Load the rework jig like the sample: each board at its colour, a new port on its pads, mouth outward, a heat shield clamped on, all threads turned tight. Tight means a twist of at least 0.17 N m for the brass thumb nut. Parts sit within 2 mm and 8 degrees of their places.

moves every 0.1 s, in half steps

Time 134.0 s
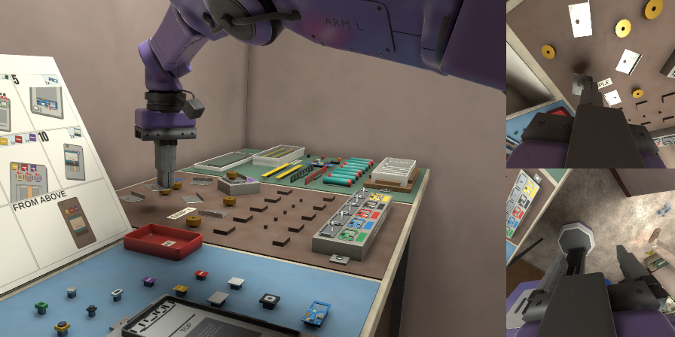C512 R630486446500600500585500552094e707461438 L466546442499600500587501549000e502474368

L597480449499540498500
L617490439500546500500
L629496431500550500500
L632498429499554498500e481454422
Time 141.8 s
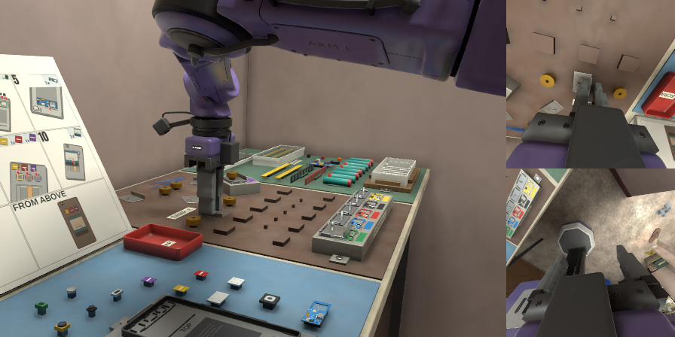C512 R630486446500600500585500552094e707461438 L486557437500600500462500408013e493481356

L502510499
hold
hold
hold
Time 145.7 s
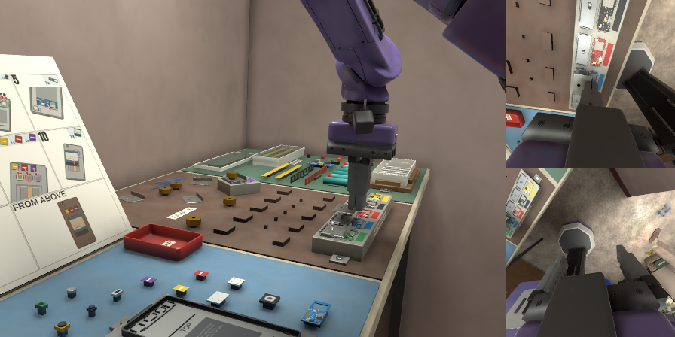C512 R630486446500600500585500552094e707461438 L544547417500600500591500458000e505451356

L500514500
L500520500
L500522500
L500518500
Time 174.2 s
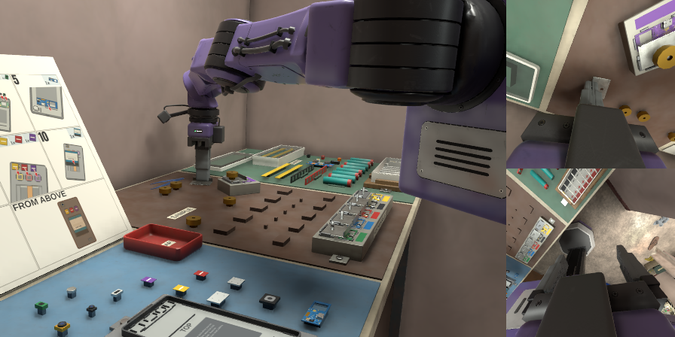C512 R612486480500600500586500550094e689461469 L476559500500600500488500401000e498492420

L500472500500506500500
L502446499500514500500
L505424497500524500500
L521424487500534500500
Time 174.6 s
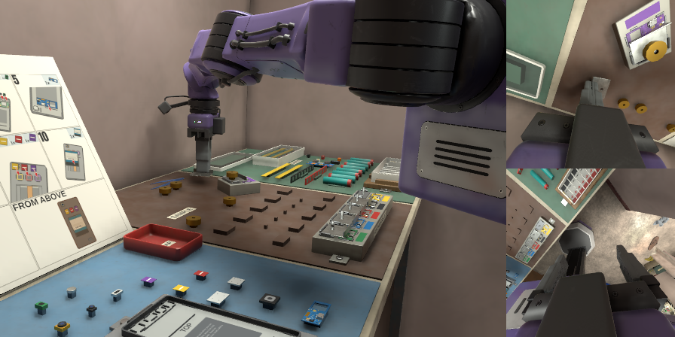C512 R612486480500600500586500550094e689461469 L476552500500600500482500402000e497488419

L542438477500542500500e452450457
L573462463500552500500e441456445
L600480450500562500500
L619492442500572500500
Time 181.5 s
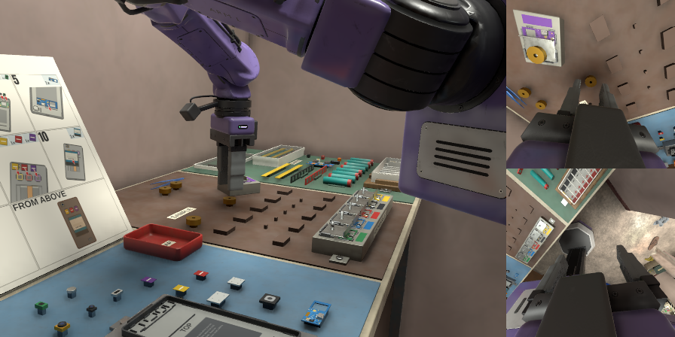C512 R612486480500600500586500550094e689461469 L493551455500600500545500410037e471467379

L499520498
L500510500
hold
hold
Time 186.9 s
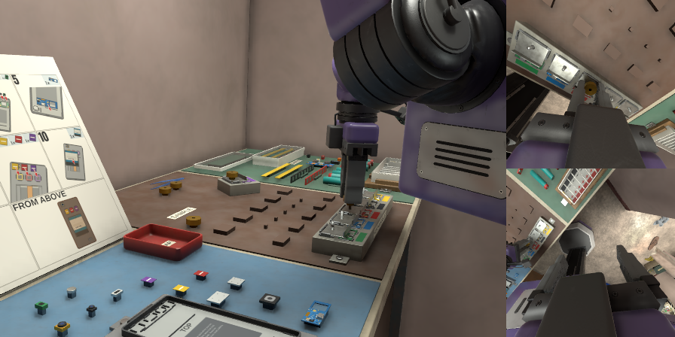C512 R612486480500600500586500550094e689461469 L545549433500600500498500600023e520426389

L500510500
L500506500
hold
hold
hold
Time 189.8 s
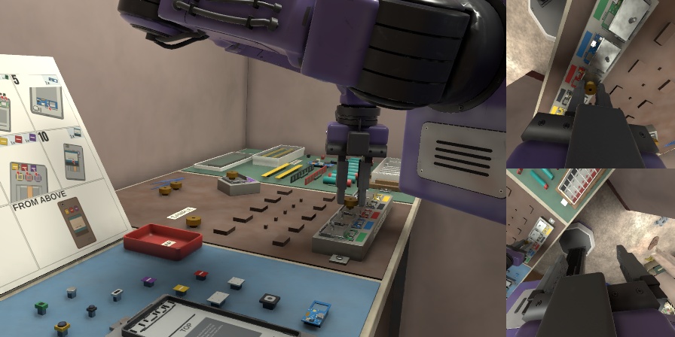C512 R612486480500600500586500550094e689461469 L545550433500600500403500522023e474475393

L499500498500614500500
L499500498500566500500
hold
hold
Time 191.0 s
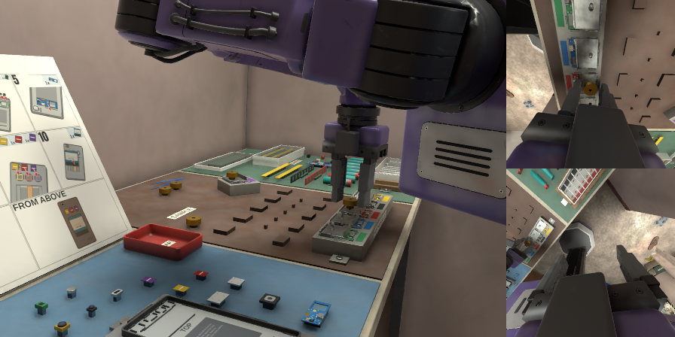C512 R612486480500600500586500550094e689461469 L545550433500600500415500553036e473479392

L500496500500384500500
L500498500500356500500
L500500500500346500500e512450501
L500500500500342500500
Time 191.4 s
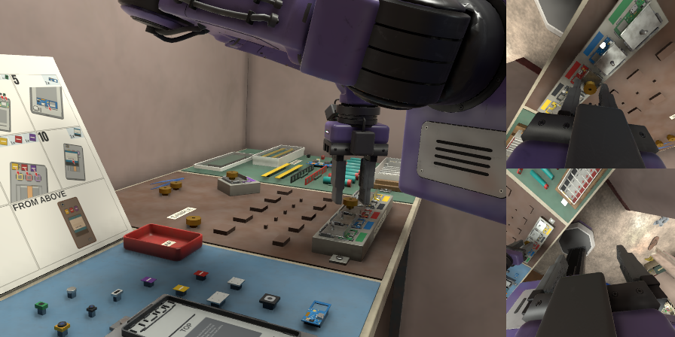C512 R612486480500600500586500550094e689461469 L545550433500600500400500491036e475473393

L500498500500342500500e516452501
L500498500500340500500
L500498500500340500500e521450501
L500500500500340500500
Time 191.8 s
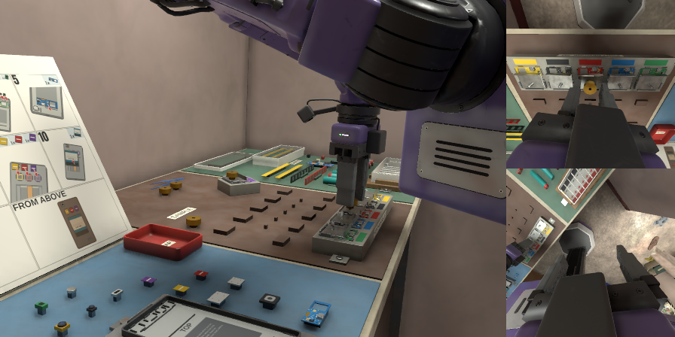C512 R612486480500600500586500550094e689461469 L545549433500600500452500412036e478465393

L500500500500342500500e524448499
L500500500500342500500
L500500500500342500500e533444499
L500500500500340500500
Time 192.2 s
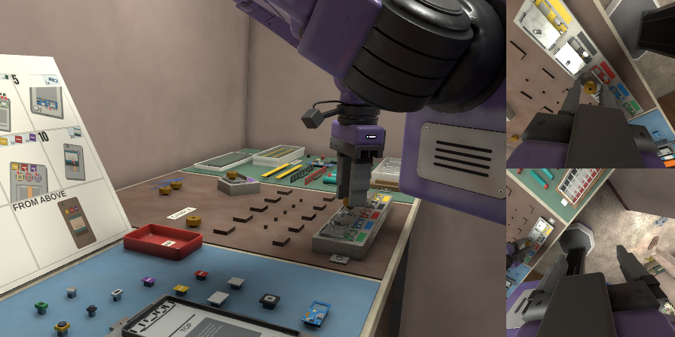C512 R612486480500600500586500550094e689461469 L545550433500600500536500407036e482456393

L500500500500340500500e539442498
L500498500500340500500
L500498500500342500500e550440497
L500498500500342500500
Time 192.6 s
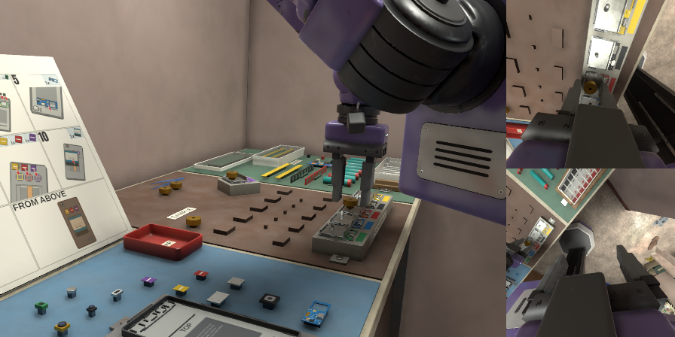C512 R612486480500600500586500550094e689461469 L545549433500600500595500468036e490446393

L500500500500342500500e561440496
L498500501500342500500
L500500500500340500500
L498500501500340500500e581444493
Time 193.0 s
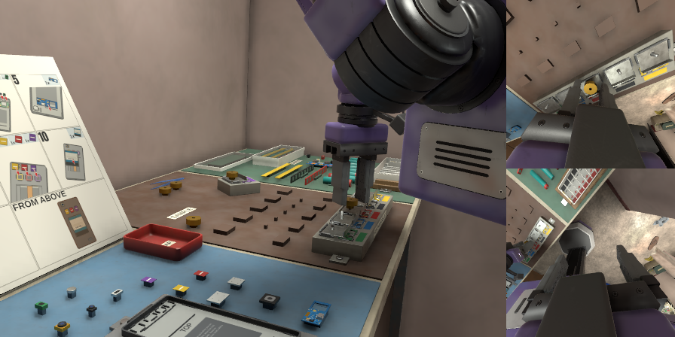C512 R612486480500600500586500550094e689461469 L545550433500600499585501552036e501436392

L500500500500340500500
L500500500502342499500e585454491
L498498501502368499500
L498498501502414499500
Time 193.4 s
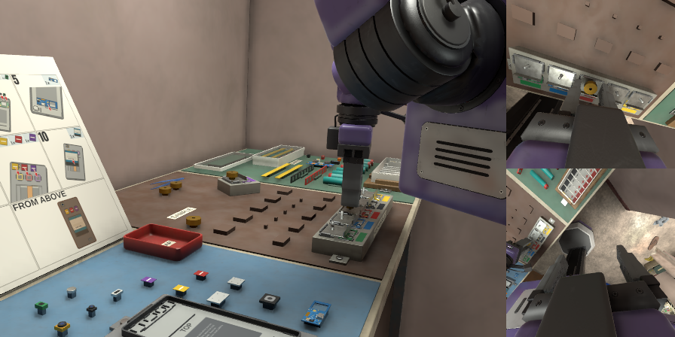C512 R612486480500600500586500550094e689461469 L545549433500600500521500598036e514429391

L498500501500458500476
hold
hold
hold
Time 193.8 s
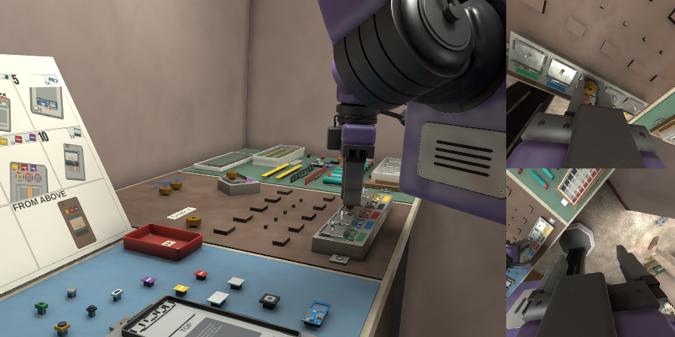C512 R612486480500600500586500550094e689461469 L545549433500600500509500600023e517427391

L500500500500526500500
L500500500500572500500e454518503
L500500500500618500500
L500500500500644500500e410544507
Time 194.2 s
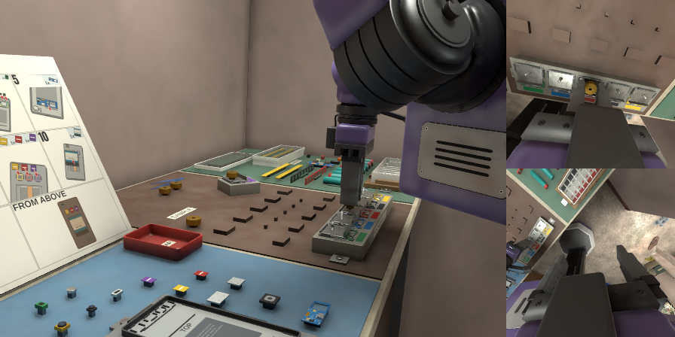C512 R612486480500600500586500550094e689462469 L545549433500600500547500588023e513429391

L499500498500656500500
L499500498500658500500e407560507
L499500498500658500500
L499500498500658500500e421566504
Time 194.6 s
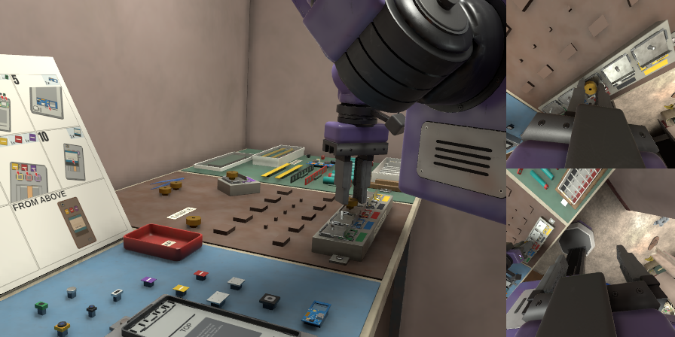C512 R612486480500600500586500550094e689461469 L545549433500600500598500521023e498438392

L499500498500658500500
L499500498500658500500e435568504
L499500498500658500500
L499500498500658500500e447566502
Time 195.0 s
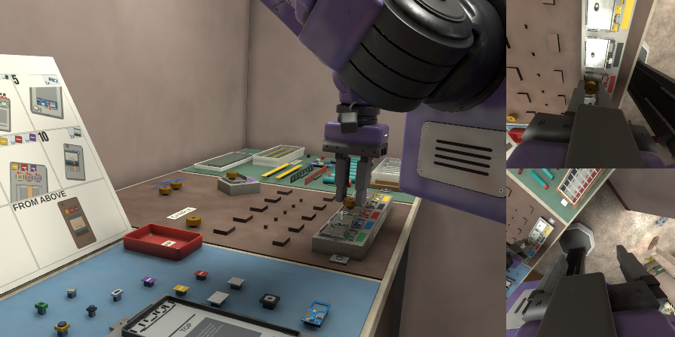C512 R612486480500600500586500550094e689461469 L545549433500600500586500448023e488448393

L499500498500660500500
L499500498500660500500e460564500
L499500498500660500500
L499500498500658500500e466560499
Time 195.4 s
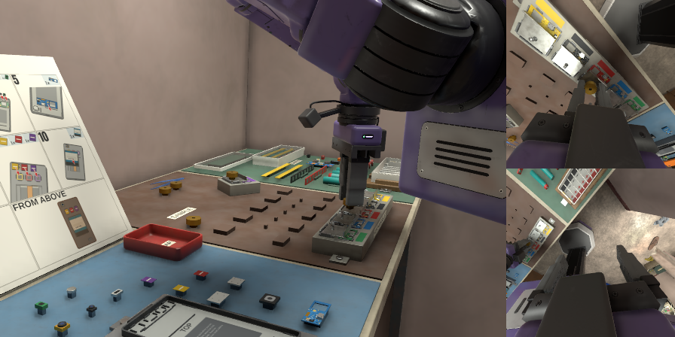C512 R612486480500600500586500550094e689461469 L545550433500600500504500400023e481458393

L499500498500658500500
L499500498500658500500e472558498
L497500499500660500500
L497500499500660500500e479556497
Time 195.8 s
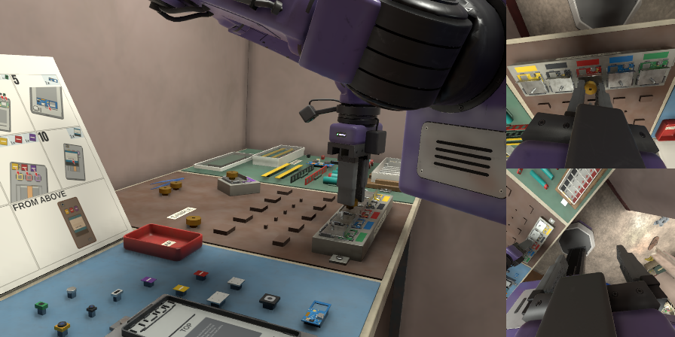C512 R612486480500600500586500550094e689461469 L545550433500600500426500432023e477467393

L497500499500660500500
L500500500500658500500e481556498
L500500500500658500500
L500500500500658500500
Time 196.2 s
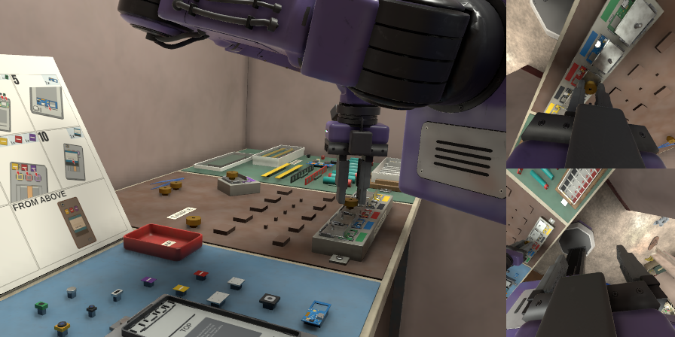C512 R612486480500600500586500550094e689461469 L545550433500600500400500502023e474475393

L500500500500634500500
L500500500500588500500
hold
hold
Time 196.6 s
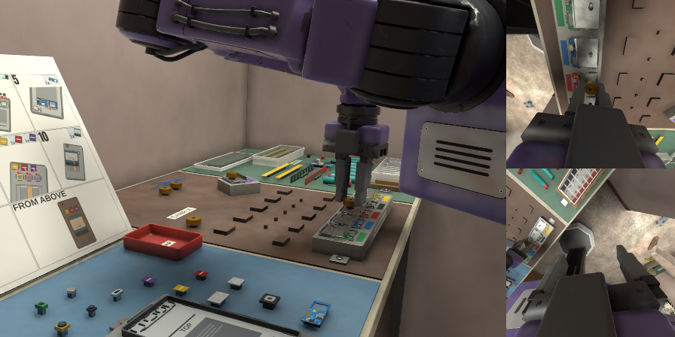C512 R612486480500600500586500550094e689461469 L545550433500600500418500557023e473479393

hold
hold
L500500500500500500513
hold
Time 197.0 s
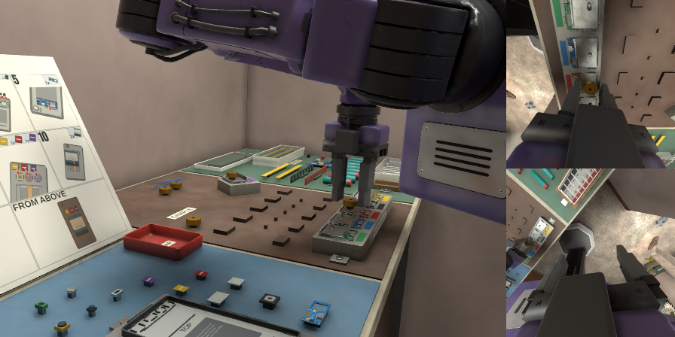C512 R612486480500600500586500550094e689461469 L545550433500600500419500558036e473479393

hold
hold
L499500498500492500500e496508497
L499500498500452500500
L500500500500404500500
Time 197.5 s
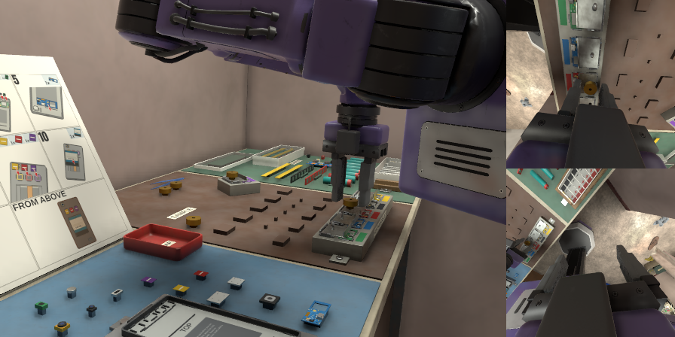C512 R612486480500600500586500550094e689461469 L545550433500600500412500548036e473479393

L500500500500366500500e507462501
L500498500500350500500
L500500500500344500500
L500500500500342500500e513450500
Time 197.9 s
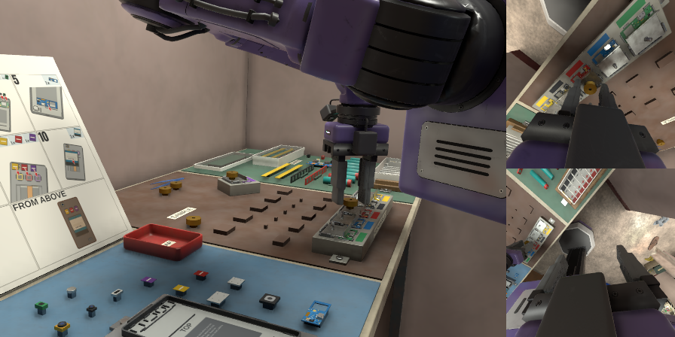C512 R612486480500600500586500550094e689461469 L545550433500600500402500480036e475473393

L500500500500340500500
L500498500500340500500e518452500
L500498500500342500500
L500500500500342500500e522448500
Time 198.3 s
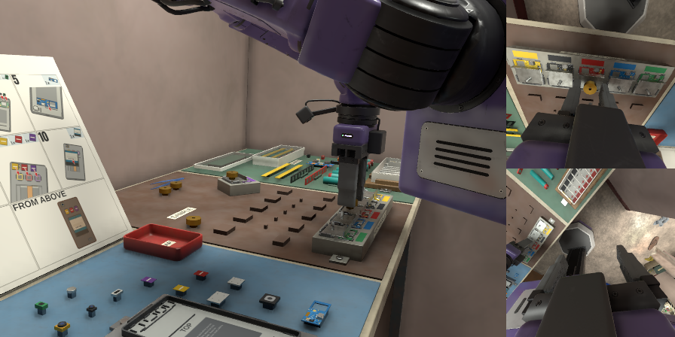C512 R612486480500600500586500550094e689461469 L545550433500600500452500412036e478464393

L500500500500342500500
L500500500500340500500e530446501
L500498500500340500500
L500498500500340500500e538444499
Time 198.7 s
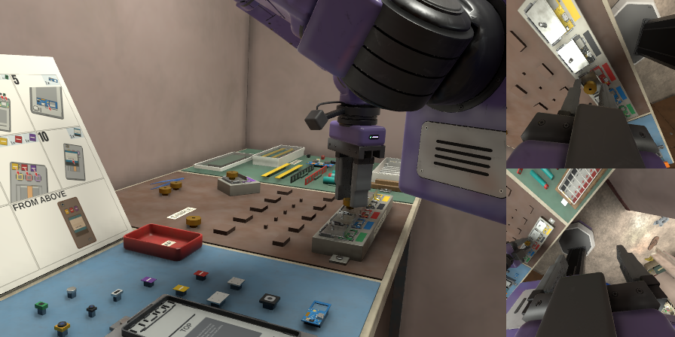C512 R612486480500600500586500550094e689461469 L545550433500600500536500407036e483456393

L500500500500342500500
L500500500500342500500e547442499
L500500500500342500500
L500500500499340498500e558440495
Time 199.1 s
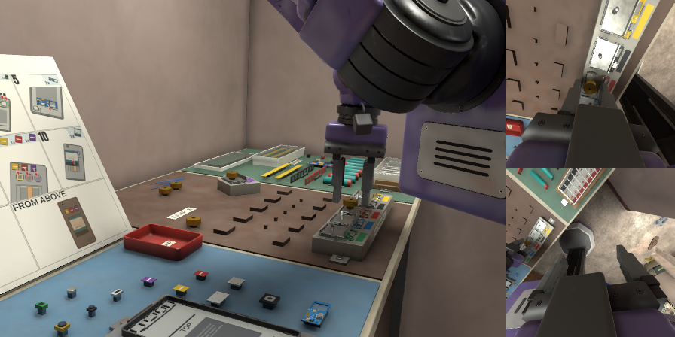C512 R612486480500600500586500550094e689461469 L545550433500600500598500478036e490446393

L498500501500340500500
L498500501500340500500e569440494
L498498501500342500500
L500498500500342500500
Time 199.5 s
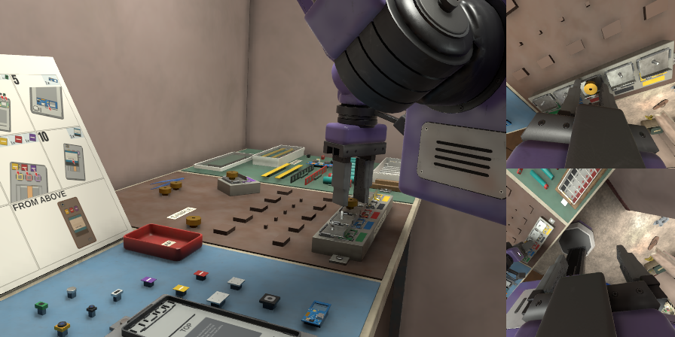C512 R612486480500600500586500550094e689461469 L545550433500600500579500561036e501436392

L500498500500342500500e586448493
L500500500500348500500
L498500501500390500500
L498500501502436499476
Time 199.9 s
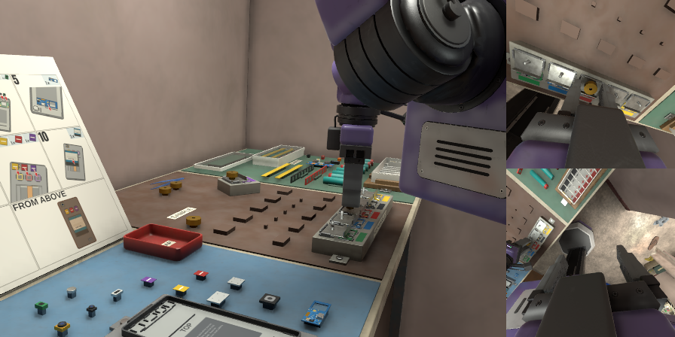C512 R612486480500600500586500550094e689461469 L545550433500600500516500599036e515429391

hold
hold
hold
L500500500500508500500
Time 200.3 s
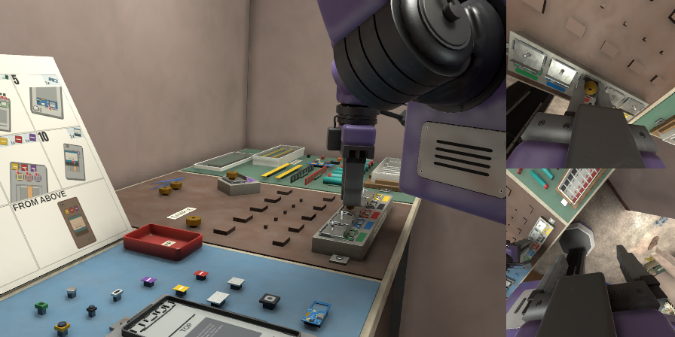C512 R612486480500600500586500550094e689461469 L545550433500600500509500600023e517428391

L500500500500550500500e466514504
L500500500500596500500
L500500500500634500500e418542506
L499500498500650500500
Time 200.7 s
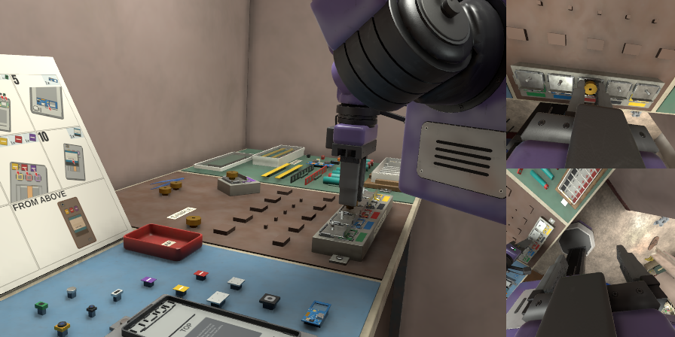C512 R612486480500600500586500550094e689461469 L545550433500600500547500588023e510431391

L499500498500656500500e407558507
L499500498500658500500
L499500498500658500500e418566506
L499500498500658500500
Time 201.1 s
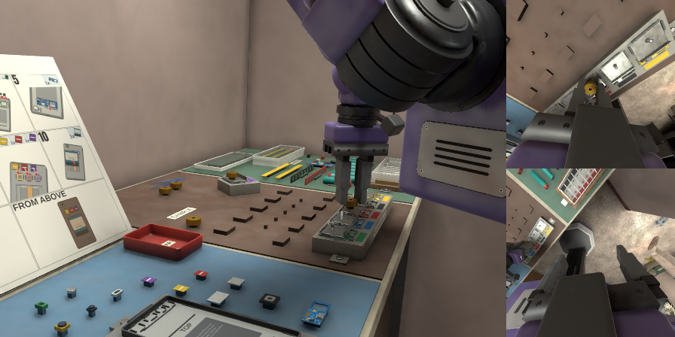C512 R612486480500600500586500550094e689461469 L545550433500600500599500511023e496440392

L499500498500658500500e432570503
L499500498500660500500
L499500498500660500500e447568502
L499500498500660500500
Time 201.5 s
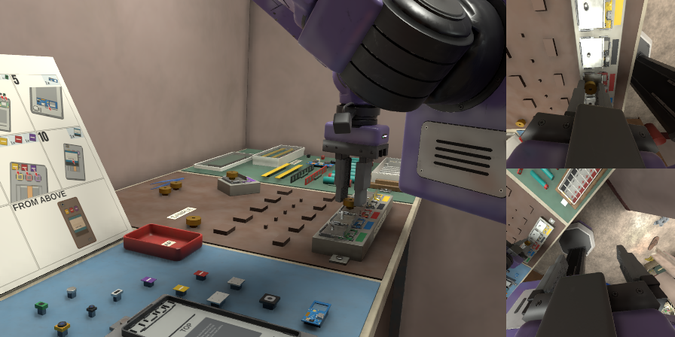C512 R612486480500600500586500550094e689461469 L545550433500600500579500439023e486450393

L499500498500658500500e457564499
L499500498500658500500
L499500498500658500500e466560499
L499500498500658500500
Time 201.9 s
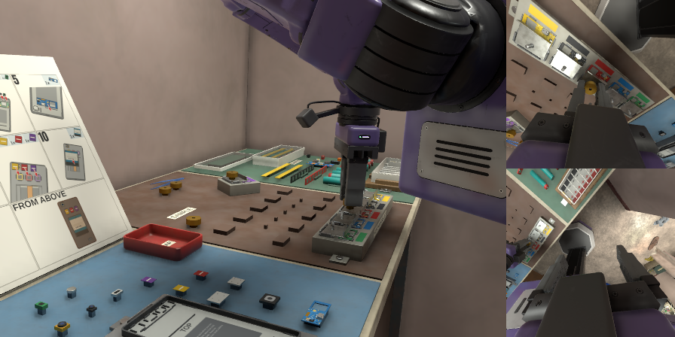C512 R612486480500600500586500550094e689461469 L545550433500600500493500400023e480459393

L499500498500660500500e472558498
L499500498500660500500
L499500498500660500500e479556499
L499500498500658500500
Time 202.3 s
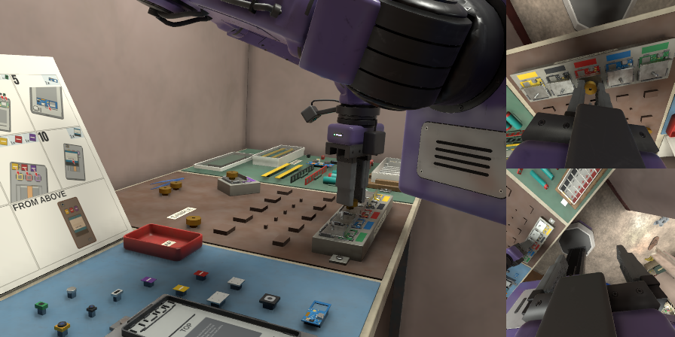C512 R612486480500600500586500550094e689461469 L545550433500600500426500433023e476468393

L499500498500658500500e484554499
L500500500500658500500
L500500500500660500500e486552498
L500500500502652499500
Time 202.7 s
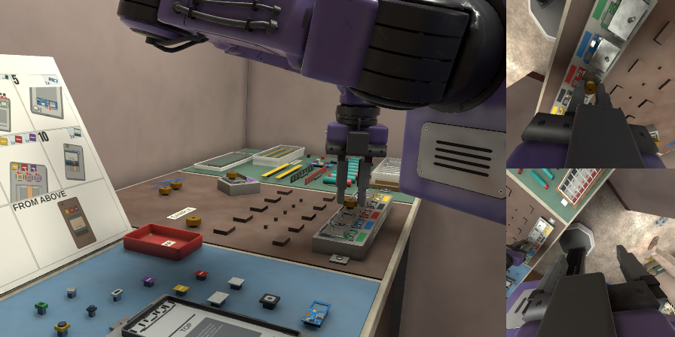C512 R612486480500600500586500550094e689461469 L545550433500600500403500523023e474476393

L500500500502612499500
hold
L500500500500526500500
hold
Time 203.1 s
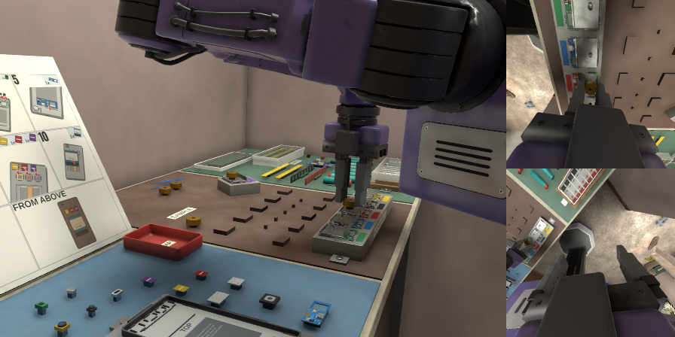C512 R612486480500600500586500550094e689461469 L545550433500600500418500558023e473480392

hold
hold
L500500500500500500513
hold
hold
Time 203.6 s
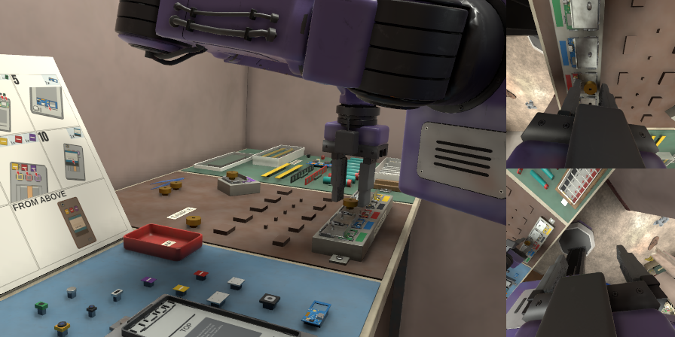C512 R612486480500600500586500550094e689461469 L545550433500600500419500558036e473480392

hold
L499500498500474500500
L499500498500428500500e502482499
L500500500500384500500
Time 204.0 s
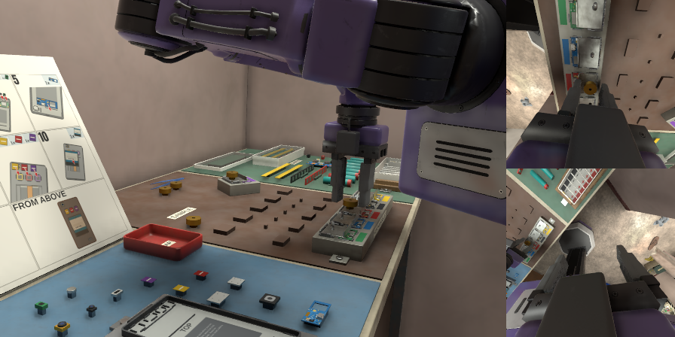C512 R612486480500600500586500550094e689461469 L545550433500600500412500548036e473479392

L500500500500356500500e510460502
L500498500500346500500
L500498500500342500500e514452502
L500498500500342500500
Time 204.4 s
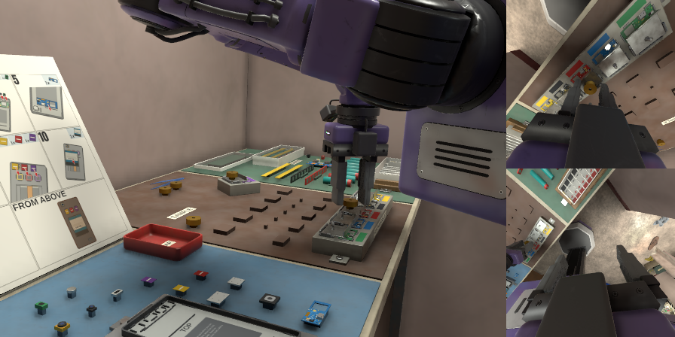C512 R612486480500600500586500550094e689462469 L545550433500600500402500481036e475472393

L500500500500340500500e517452503
L500500500500340500500
L500500500500340500500e521450501
L500500500500342500500
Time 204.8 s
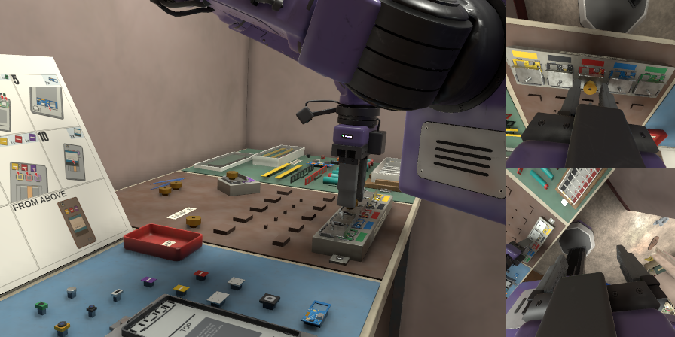C512 R612486480500600500586500550094e689461469 L545550433500600500452500412036e478464393

L500500500499342498500e527448500
L500500500499342498500
L500498500499340498500e533444499
L500498500500340500500
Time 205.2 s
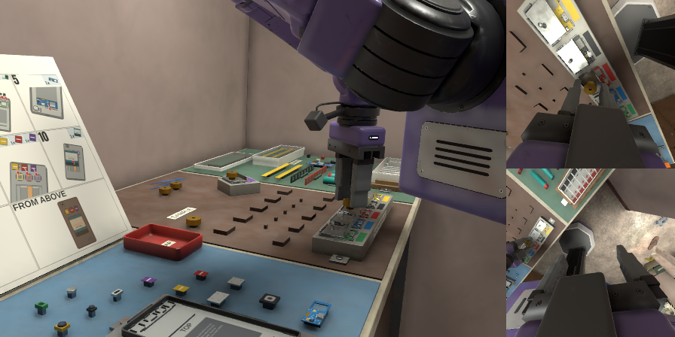C512 R612486480500600500586500550094e689461469 L545550433500600500546500411036e483455393

L500498500500340500500e544442498
L500500500500340500500
L500500500500342500500e553442498
L500500500500342500500
